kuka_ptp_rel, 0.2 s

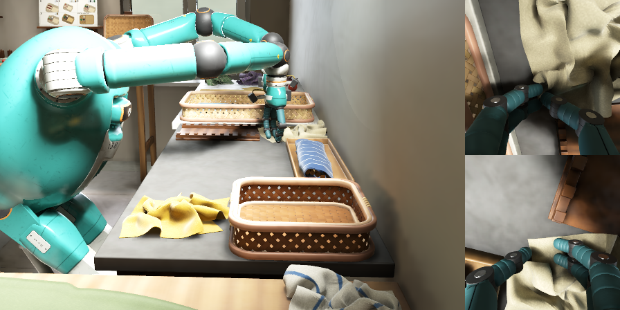R joints 127 20 -83 53 99 -87 -51, 589 80 17, 1 1 -100, -35 94 0, 29, tips 0 -23 145, 12 23 146, -12 23 146. L joints 133 67 -103 90 -75 79 -54, 582 235 37, 2 8 -100, -19 -98 -8, 0, tips 0 6 143, 12 -8 146, -12 -8 146. Torso joints 332. Base. Camera 531 -1445 391, -4 96 -27, 100 4 0

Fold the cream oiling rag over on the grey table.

R: PTP_REL {A1 -0.05, A2 0.12, A3 0.03, A4 -0.03, A5 -0.04, A6 -0.03, A7 -0.15}
R: GRIP(24.0)
R: SET_thumb({thumb_x 0.0, thumb_y -0.3, thumb_z -0.6})
R: SET_index({index_x 0.0, index_y -0.2, index_z -1.1})
R: SET_middle({middle_x 0.0, middle_y -0.8, middle_z 0.0})
